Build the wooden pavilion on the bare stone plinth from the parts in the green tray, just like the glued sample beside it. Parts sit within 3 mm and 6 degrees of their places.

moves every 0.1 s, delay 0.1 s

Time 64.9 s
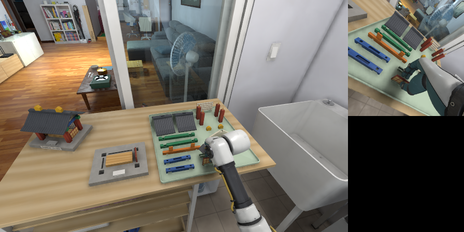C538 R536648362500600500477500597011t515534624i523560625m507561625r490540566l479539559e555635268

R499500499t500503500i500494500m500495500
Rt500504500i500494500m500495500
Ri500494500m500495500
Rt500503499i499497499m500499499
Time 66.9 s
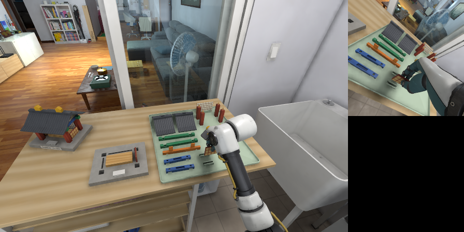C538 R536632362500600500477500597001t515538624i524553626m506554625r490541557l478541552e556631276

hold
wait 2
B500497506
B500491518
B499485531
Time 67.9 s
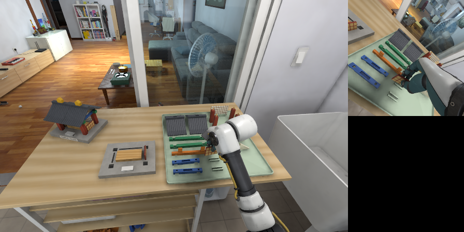C538 R537632362500600500477500597001t515538624i524553626m506554625r490543556l478542551e557631275

B500464573
Ri497489495 B500463576
B500462577
B499463575
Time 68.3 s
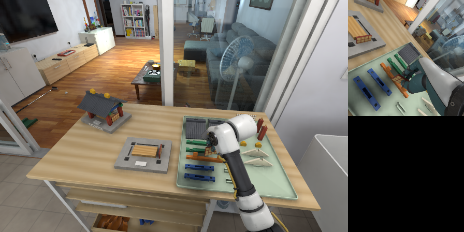C538 R537632362500600500477500597001t515538624i524553626m506554625r490543556l478542551e556631275

B499465571
B500468566
B500472558
B499477548
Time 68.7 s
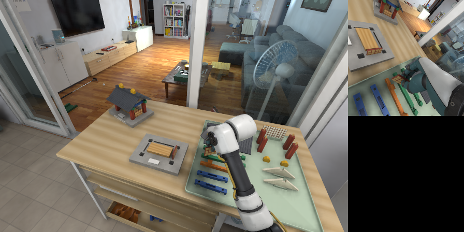C538 R536632362500600500477500597001t515538624i524553625m506554625r490543556l478542551e555631275

B499482537
B499487525
B500493513
hold
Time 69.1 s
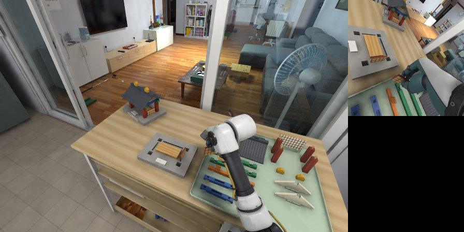C538 R536632362500600500477500597001t515538624i524553625m506554625r490543556l478542551e555631276

hold
hold
hold
hold
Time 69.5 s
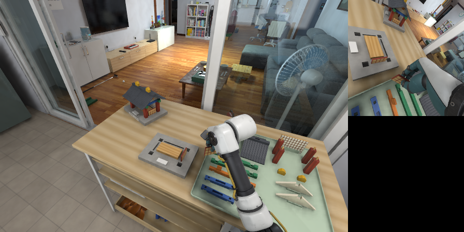C538 R536632362500600500477500597001t515538624i524553625m506554625r490543556l478542551e556631277

R493498501500497500500
R484496504500494499500
R470495509501489499500
R459493514501484498500
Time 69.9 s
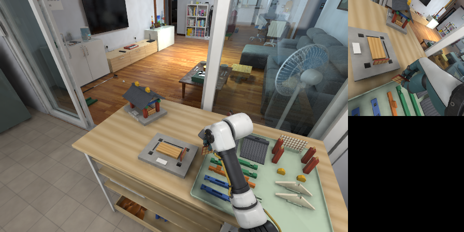C538 R532632363500600500471500596001t515538624i524553625m506554625r490543556l478542551e552631278

R453493516501482498500
R451493516501481498500
R451493516501480499500
R452492516502480499500
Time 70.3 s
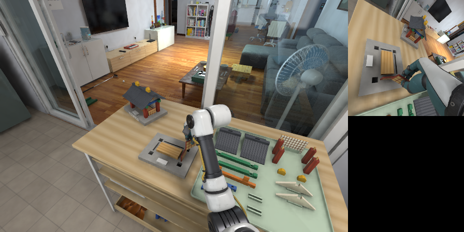C538 R510629371503600501443500582001t515538624i524553625m506554625r490543556l478542551e529626288

R451492516502480499500
R450493516502480499500
R451495516502481499500
R453499515502481499500
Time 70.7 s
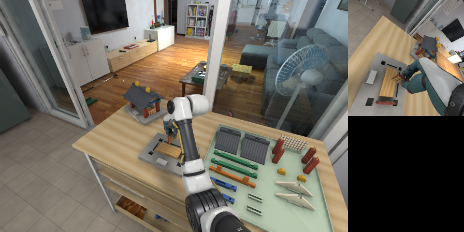C538 R492627378504600504424500565001t515538624i524553625m506554625r490543556l478542551e518619293

R460508512502484499500
R467518510502487500500
R479526506501491500500
R488528503501495500500
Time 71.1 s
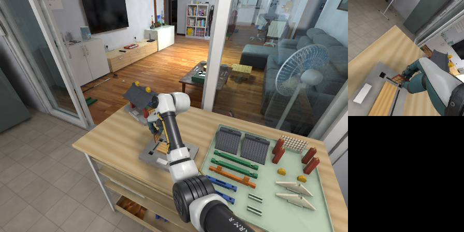C538 R476633384504600507411500546001t515538624i524553625m506554625r490543556l478542551e509610298

R495523501
R498516499
R500508498
R500502498
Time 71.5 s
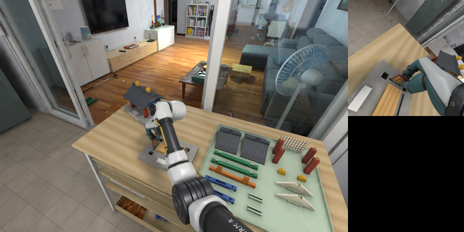C538 R474642384504600507410500544001t515538624i524553625m506554625r490543556l478542551e509611297

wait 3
Rt503519493i496488495m500491495
hold
hold
R500499499501501501500
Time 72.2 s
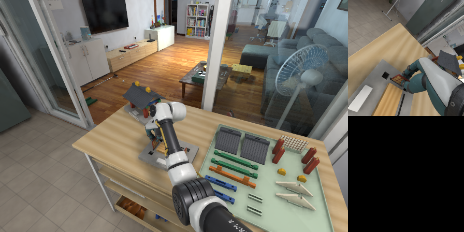C538 R474643384504600508410500544001t515538624i523553626m507554625r490543556l478542551e509611297

R500500499504502502500
R500502498504502502500i498489495m499492496
R500503497
R499503499
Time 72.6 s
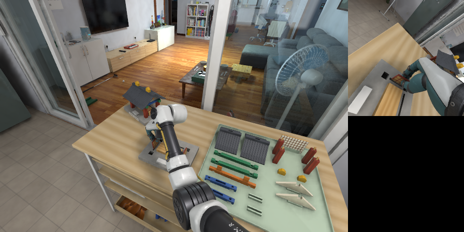C538 R474644384502599512411496546001t515538624i523553625m507554625r490543556l478542551e510614294

R499503499
R499503498
R499501496
R498499496
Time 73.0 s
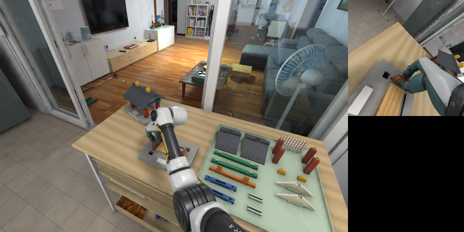C538 R474645384502599511411496546001t515538624i522553625m507554625r490543556l478542551e510614294

R499499497498500500500
R500499499497500501500
R500499501496500502500
R500500501496500502500
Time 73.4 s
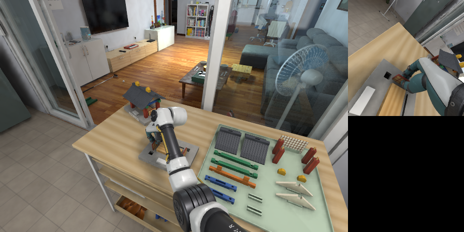C538 R474646384501600509411497546001t515538624i522553625m507554625r490543556l478542551e510614295

R501500501497500502500
R500501501498500501500
R500503500
R499504499
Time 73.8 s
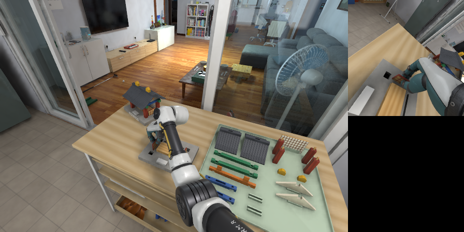C538 R474647384498600504411497546001t515538624i522553625m507554625r490543556l478542551e511612297

R500503499i499490496
hold
hold
hold
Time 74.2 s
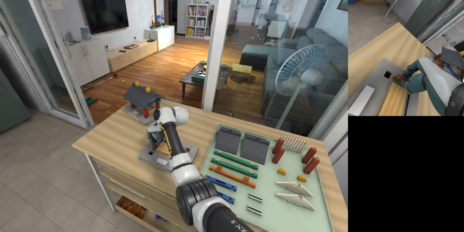C538 R474648385498600504411497546001t515538624i524553625m507554625r490543556l478542551e511612297

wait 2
Rt501510497i498495498m499496498
R499498498t499500500i500499500m500499500
Rt500498500i500502500m500502500
R499497499t500496500i500504500m500504500
R499492499t500495499i501510500m500508499r500499502l500499501
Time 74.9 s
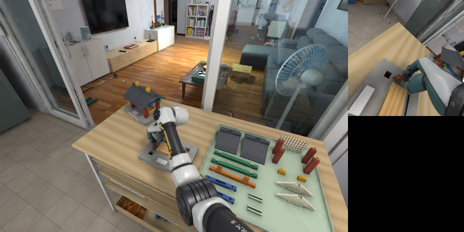C538 R474648385499600504411497546003t515536624i524554626m507555625r490543556l478542551e511612297

R501485499t500495500i500508500m500507500r500497503l501497503
R506474499500502500500t500498500i500505500m500504500r500498506l500499504
R514466499500504500500m499501501r500499504l501498505
R530473499500508500500i500499500r500500503l501499506
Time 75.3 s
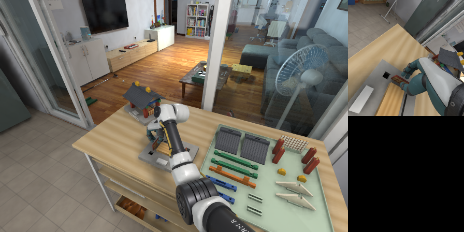C538 R476643384499600504412497547016t515531624i524562626m507562625r490540559l478540553e512612297

R545485499500512500500r500500502l501499504
R552493499499514500500r500500502
R554493499499514500500r500500502l500500501
R553494499500514500500r500500502l500500501
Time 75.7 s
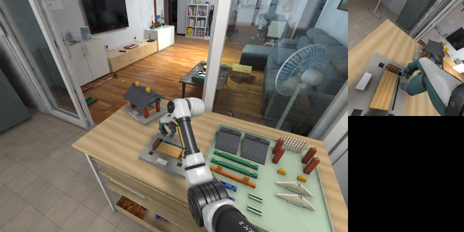C538 R492635385499600504420497560015t515531624i524562626m506562626r490541563l479539558e521616297

R552494498500514500500i500501500r500500502
R552494498499514499500r500500502
R553493499499514499500
R553494499500514500500
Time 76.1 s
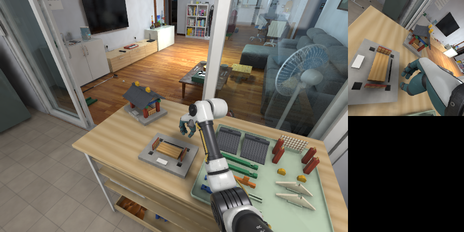C538 R518633384500600503437498577015t515531624i524562626m506562626r490540565l479539559e542621295

R553494499500514500500t500499500m500501500
R553494498499514500500
R553493499499514500500
R552493499500514500500
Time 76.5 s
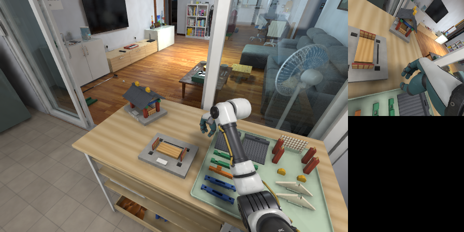C538 R541631384500600502454498589017t515531624i524563626m506563626r490540566l479539559e560619292

R553493499500515500500
R553494498500515500500
R553494498500514500500
R552494498500514500500
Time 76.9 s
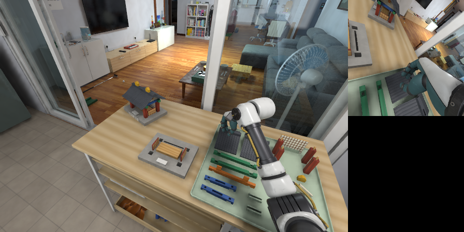C538 R561629384500600502472498596017t515530624i524563626m506563626r490540566l479539559e574615288

R553493499499514500500
R552493499499514500500
R553493499500514499500
R552494498500514499500
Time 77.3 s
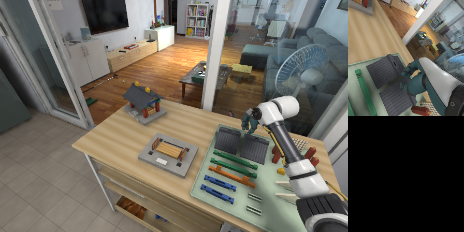C538 R584627384500600501493499600017t515530624i524563626m506563626r490540566l479539559e587607285

R553493498500515500500i500501500m500501500
R553493499500514500500
R553493499500514500500
R553493499500514500500
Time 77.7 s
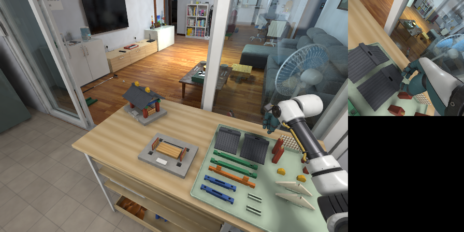C538 R610625384500600500516500599018t515531624i524563626m506564626r490540566l479539559e595598283

R552494498500514500500t500499500
R550497498500514499500
R547501498500513499500
R534512499500510499500
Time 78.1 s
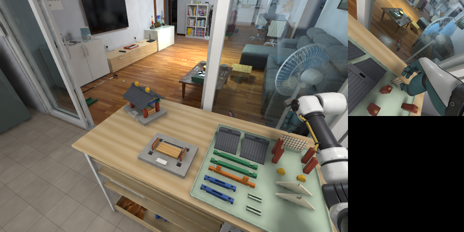C538 R630624384499600500534500594018t515530624i524563626m506564626r490540566l479539559e595594287

R520521499500506499500
R508522499500503499500
R502515498
R499506498
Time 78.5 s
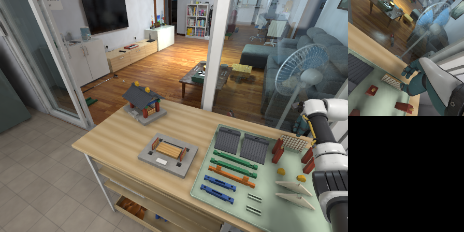C538 R641632384500600500544500590019t515530624i524563626m506564626r490540566l479539559e590593292

hold
R498498498
R498498498
hold
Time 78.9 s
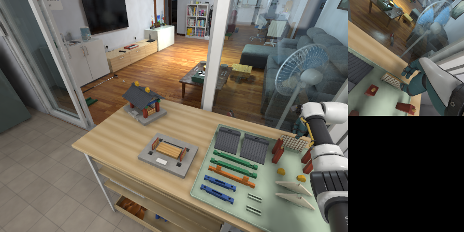C538 R641634384500600500544500590019t515530624i524563626m506564626r490540566l479539559e590593292

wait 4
R498497497
hold
hold
hold
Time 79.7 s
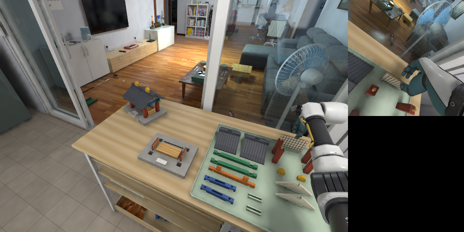C538 R641634384500600500544500590019t515530624i524563626m506564626r490540566l479539559e591593292

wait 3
R498504498t500501500m500499500
R498511498t500500501i499499500
R498517497t500505499i499497499m500497499
R499520497t500503500i500497500m500498500
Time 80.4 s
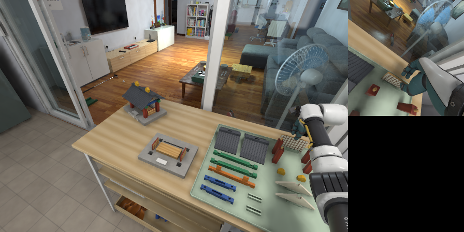C538 R641637384500600500544500590018t515530625i524563626m506563626r490540566l479539559e590594292

R499518498t500506498i500497499m500496499
R498513498t500503500i500497500m500496500
R498506498i500495500m500495500
R499502497t500501501i500497500m500496500
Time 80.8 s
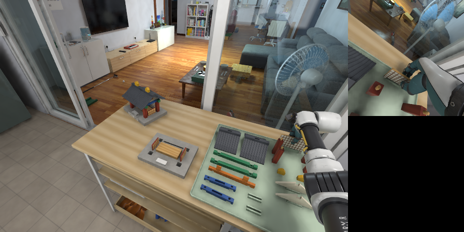C538 R641644384500600500544500590009t515535623i524560625m506559625r490540566l479539559e588595293

Rt500502500i500496500m500495500
R498498497t500503500i500495500m500495500
Rt500504500m500495500
Rt500499500i500495500m500501500
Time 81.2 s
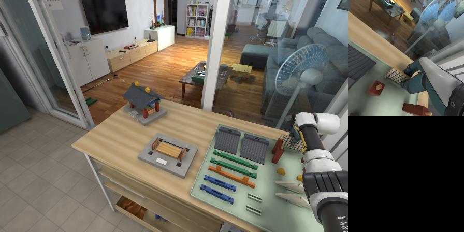C538 R641646384500600500544500590003t515536624i524554626m506554626r490540566l479539559e588596293

Rt501507498i499498499m500497498
Rt502515494i498495497m499493496r500500497l500500498
R499497498t502522492i498493496m499490495l501500497
R499491498t502520492i498492496
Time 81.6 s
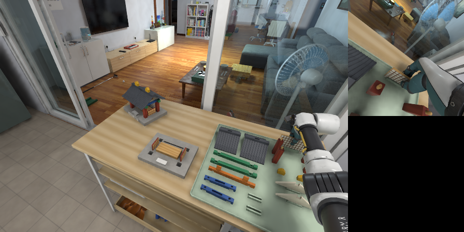C538 R641646384500600500544500590002t515536624i524554625m506554625r490540565l479539559e588596293

R498483498t502519493i498491496r500500497l501501497
R498471497
R496460498r500500497l500500498
R492454500r500500497l500500498
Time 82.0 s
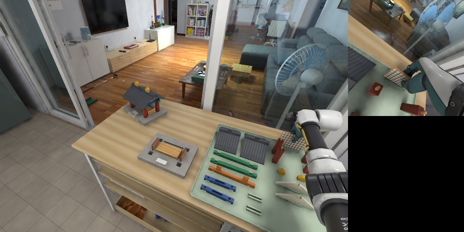C538 R641640384500600500544500590001t515538624i524554625m506553625r490540561l479540555e589595292

R486454502
R476459507r499501497l500501498
R465468510
R455481514
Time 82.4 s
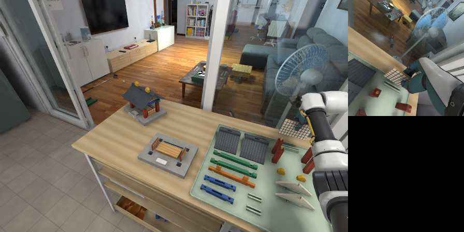C538 R633620387500600500544500590001t515538624i524554625m506553625r490541558l479540553e589592294

R451493516499500499500r500501499l500501499
R449501516
R447503515
R447504512r500501499l500501499
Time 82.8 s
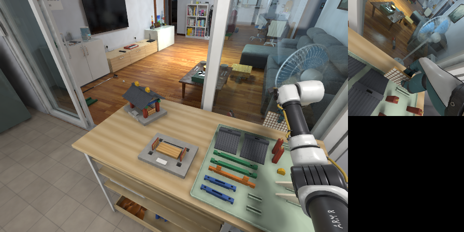C538 R615618393501600499544500590001t515538624i524554625m506553625r490542557l478541552e581596299

R446504510
R446504508500500499500
R446504506
R445505504
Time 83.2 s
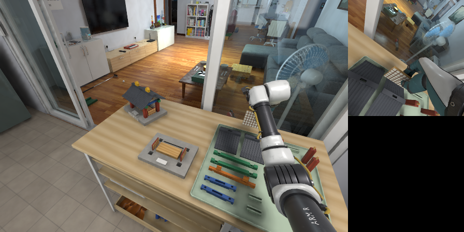C538 R593621398502600499544500590001t515538624i524554625m506553625r490542556l478542551e567602303

R445505502
R445504501499500499500
R446504499
R446504497
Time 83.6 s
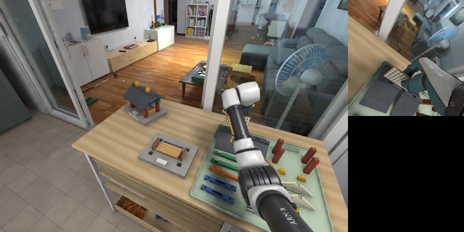C538 R567624400503600499544500590001t515538624i524554625m506553625r490542556l478542551e547608305

R445505495
R446504494500500499500
R445505492
R446505491
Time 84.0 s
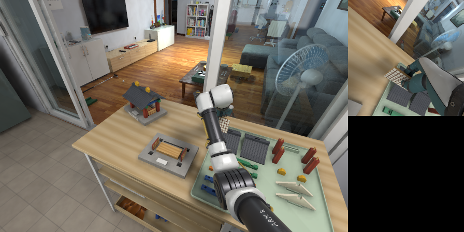C538 R544626398504600499544500590001t515538624i524554625m506553625r490542556l478542551e531611303

R446505489
R447504488499500499500
R446504487
R446504486
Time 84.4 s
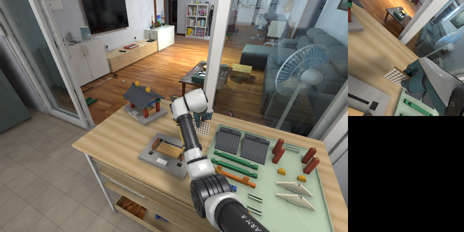C538 R524629394505600498544500590001t515538624i524554625m506553625r490542556l478542551e519612300

R449505485
R454509485
R462514487
R477516491
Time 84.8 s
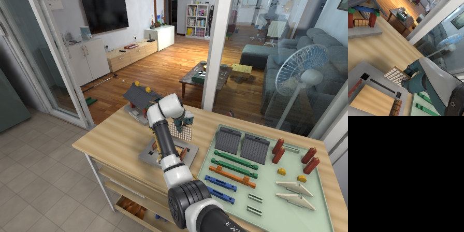C538 R503632389505600498544500590001t515538624i524554625m506553625r490542556l478542551e505611294

R491514496
R499507499
hold
hold
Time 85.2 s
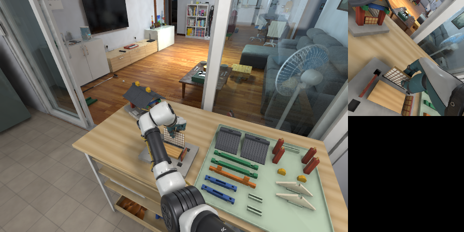C538 R497638387505600498544500590001t515538624i524554625m506553625r490542556l478542551e502613291

hold
R499498498500500499500
hold
hold
hold
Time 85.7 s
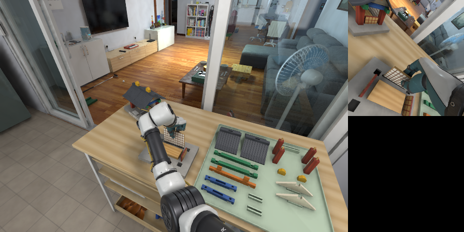C538 R497638387506600497544500590001t515538624i524554625m506553625r490542556l478542551e502613291

hold
hold
R500499500
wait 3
Rt501518493r500501500
hold
hold
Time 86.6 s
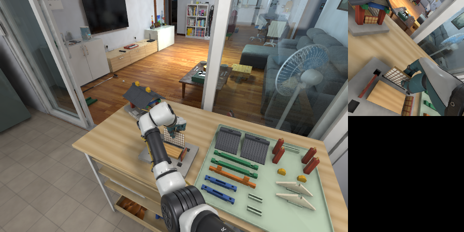C538 R497638387506600497544500590001t515538624i524554625m506553625r490543556l478542551e502612292

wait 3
R499498499500499499500
R499500499501498497500
R498501499
R499502498
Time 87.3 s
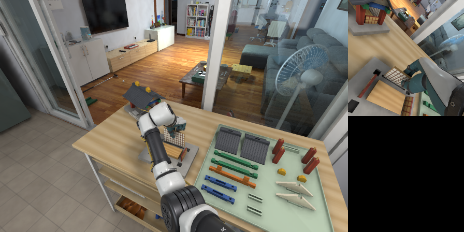C538 R497639387507600498543499590001t515538624i524554625m506553625r490543556l478542551e502613291

R499502499500500499500
R499504499
R499504499
R497502499
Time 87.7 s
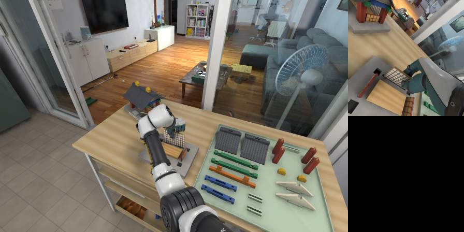C538 R497640388509600498543498590001t515538624i524554625m506553625r490543556l478542551e502613291

R496499501
R496498501501500501500
R498499499501500502500
R500499498501500502500
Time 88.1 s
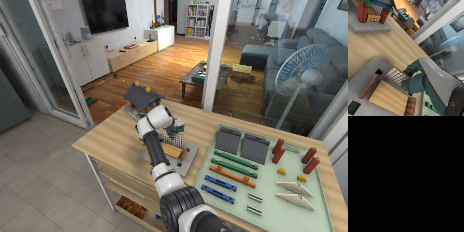C538 R496641388508600499543498590001t515538624i524554625m506553625r490543556l478542551e502613291

R501500498501500502500
R501501498502500503500
R502501498502500503500
R502501498
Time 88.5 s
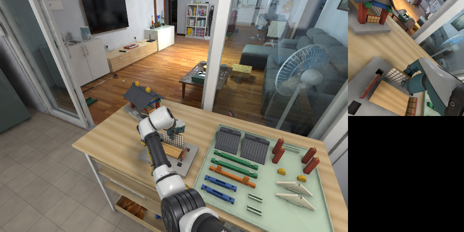C538 R496642388505600500543498590001t515538624i524554625m506553625r490543556l478542551e502614290

R501503498
R500504498
hold
hold
